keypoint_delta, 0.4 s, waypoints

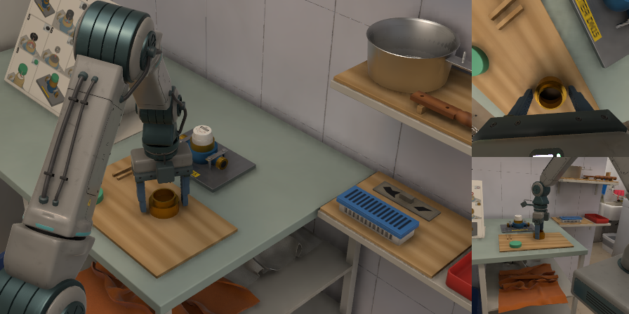R -126 958 1228, 0 100 0, 97 0 26, 72. Base. Camera 1786, 1 57 82, 100 -2 0

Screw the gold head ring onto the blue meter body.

R500491500522500506478500494 B500500500
